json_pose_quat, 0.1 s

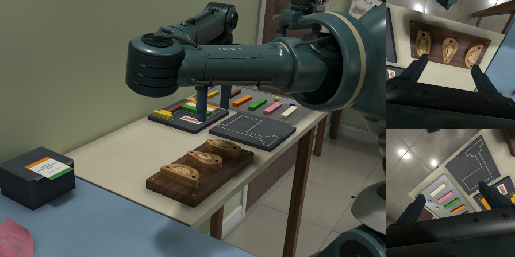R 412 -64 1061, 0 0 -100, 0 100 0, 110. L 282 295 996, 1 0 -100, -43 90 0, 90. Base. Camera -534 848 1384, 78 -48 -41, -51 -86 4
{"right": {"position": [0.412, -0.064, 1.061], "rotation": [0.000, 0.000, -1.000, 0.000], "gripper": 0.110}, "left": {"position": [0.282, 0.295, 0.996], "rotation": [0.006, -0.220, 0.976, 0.000], "gripper": 0.090}, "base": [0.000, 0.000, 0.000]}

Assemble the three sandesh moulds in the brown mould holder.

{"left": {"position": [0.281, 0.295, 0.999], "rotation": [0.005, -0.220, 0.975, 0.000]}}
